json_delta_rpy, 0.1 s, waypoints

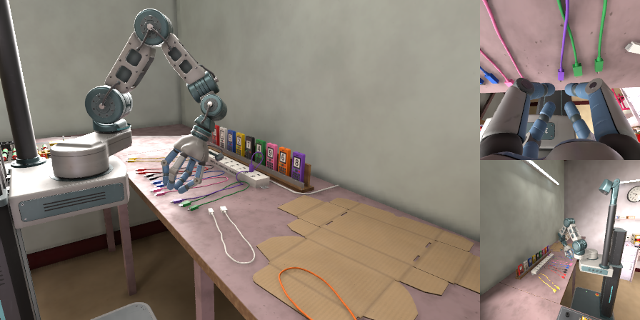R 297 -71 60, -52 4 -85, -66 -66 37, 32, tips 0 -26 157, 25 0 158, 0 25 158, -26 0 158. Base. Camera -41 -921 416, 54 79 -30, 83 -56 1

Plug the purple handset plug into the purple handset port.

{"arm": {"position": {"x": 4.1, "y": -2.8, "z": -25.0}, "rotation": {"roll": 0.5, "pitch": 6.2, "yaw": 0.2}, "thumb": {"thumb_x": 0.0, "thumb_y": -0.2, "thumb_z": 0.9}, "index": {"index_x": 0.5, "index_y": 0.0, "index_z": 0.1}, "middle": {"middle_x": 0.0, "middle_y": 0.5, "middle_z": -0.1}, "ring": {"ring_x": -0.6, "ring_y": 0.0, "ring_z": -0.4}}}
